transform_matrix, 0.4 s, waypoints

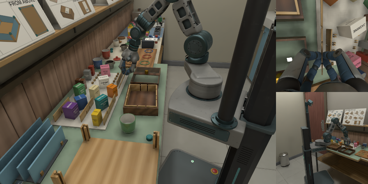R 566 -92 75, 30 12 -95, 90 -38 23, 6, tips 0 -13 156, 13 0 156, 0 13 156, -12 0 155. Base. Camera -86 760 600, 47 -70 -54, -84 -54 -2
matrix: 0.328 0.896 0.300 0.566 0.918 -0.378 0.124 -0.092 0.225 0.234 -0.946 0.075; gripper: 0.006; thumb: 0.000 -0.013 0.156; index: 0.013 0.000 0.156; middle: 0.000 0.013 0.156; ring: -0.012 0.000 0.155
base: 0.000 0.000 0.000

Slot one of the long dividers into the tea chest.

matrix: 0.309 0.945 0.107 0.445 0.950 -0.312 0.012 -0.014 0.045 0.098 -0.994 0.126; gripper: 0.000; thumb: 0.000 -0.004 0.151; index: -0.003 0.000 0.147; middle: 0.000 -0.004 0.147; ring: 0.002 0.000 0.147
